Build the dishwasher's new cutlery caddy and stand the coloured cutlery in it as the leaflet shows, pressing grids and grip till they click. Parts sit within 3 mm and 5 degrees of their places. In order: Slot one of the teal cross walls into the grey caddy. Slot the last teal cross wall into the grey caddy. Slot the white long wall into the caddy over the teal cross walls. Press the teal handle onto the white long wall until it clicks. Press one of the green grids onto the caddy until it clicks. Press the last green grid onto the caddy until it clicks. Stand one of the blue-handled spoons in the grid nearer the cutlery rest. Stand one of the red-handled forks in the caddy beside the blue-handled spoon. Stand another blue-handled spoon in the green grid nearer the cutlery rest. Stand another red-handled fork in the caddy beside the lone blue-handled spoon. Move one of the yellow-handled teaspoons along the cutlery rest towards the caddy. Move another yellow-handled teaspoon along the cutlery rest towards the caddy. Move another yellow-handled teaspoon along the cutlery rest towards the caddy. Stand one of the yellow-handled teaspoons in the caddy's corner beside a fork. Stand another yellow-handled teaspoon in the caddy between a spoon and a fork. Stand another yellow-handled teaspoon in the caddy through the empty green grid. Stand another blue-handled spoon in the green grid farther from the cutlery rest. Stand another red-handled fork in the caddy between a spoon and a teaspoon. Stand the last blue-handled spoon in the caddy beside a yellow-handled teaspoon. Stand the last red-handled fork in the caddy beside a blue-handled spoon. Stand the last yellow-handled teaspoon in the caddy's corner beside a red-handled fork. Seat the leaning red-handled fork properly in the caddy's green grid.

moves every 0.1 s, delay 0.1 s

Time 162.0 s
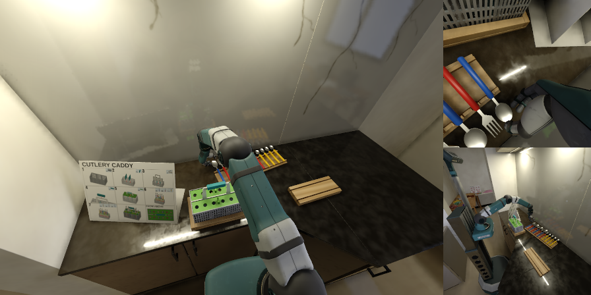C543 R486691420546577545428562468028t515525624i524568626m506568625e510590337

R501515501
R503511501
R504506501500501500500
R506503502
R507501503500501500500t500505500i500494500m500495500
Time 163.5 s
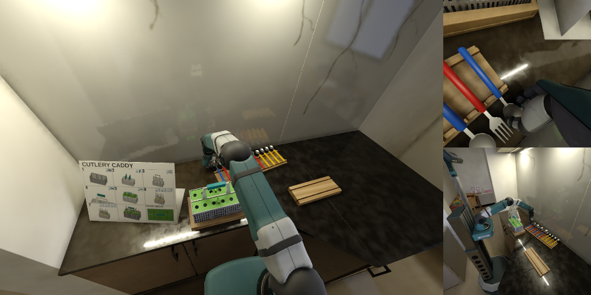C544 R491698422547577544428562469010t515534623i523558625m506560625e512594339

Ri500496500
Rt500503501i500495500m500496500
Rt500504500i500494500m500494500
Rt500500499i500499500
Rt500502499i500499499m500499499
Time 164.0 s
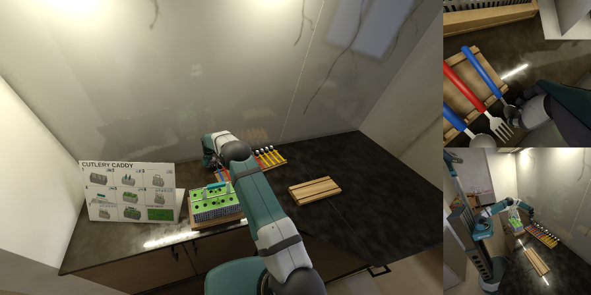C543 R491698421547577544428562469003t515536625i524554627m506555626e512594339

Rt500507498i499495498m500499498
Rt501513497i499496498m500498498
Rt501515496i499496498
hold
Rt502513496m499497498
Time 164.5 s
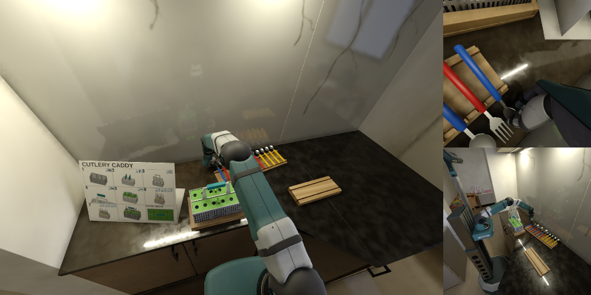C543 R491698421547577544428562469001t514536625i523551626m507554625e512594339

Rm499496498
hold
hold
R500491500500501500500
R500482500
R500477500
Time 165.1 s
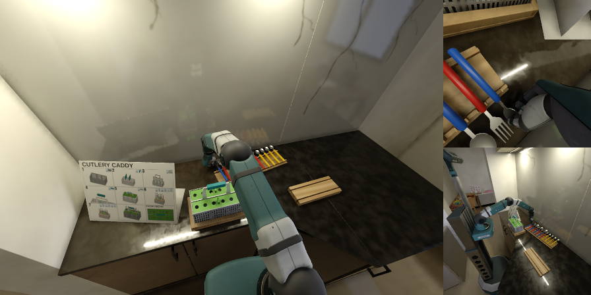C544 R491695421547577543427562470001t514536625i523551626m506553624e512592338

R500477500
R500485500
hold
hold
hold
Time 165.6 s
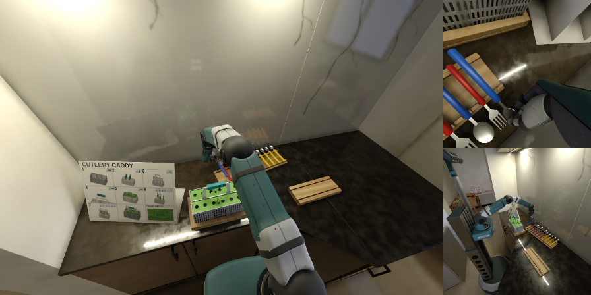C543 R491688422547577543427562470001t514536625i523551626m506553624e512588337

R501489497502499501500
R502481492505499502500
R504485485510498503500
R505494480515497505500
R505494479516496505500
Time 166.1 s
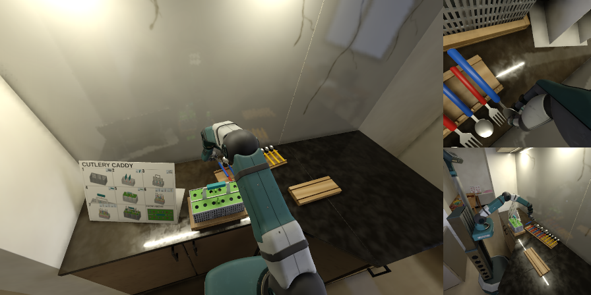C543 R492682418543573553426562475001t514536625i523551626m506553624e515573330

R506491479515497505500
R506491479512498504500
R504493478508498502500t504513496i500498498
R497490481504497501500
R490484485501497501500
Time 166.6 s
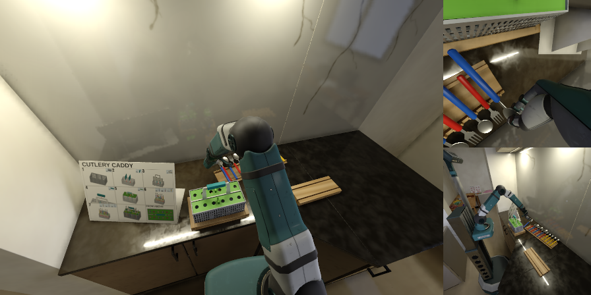C543 R494677406535561571422561486001t515536625i524551626m506553624e517559320

R487476487499501502500
R488469486497505504500
R491466484497507505500
R493466482497508506500
R495468479497509506500
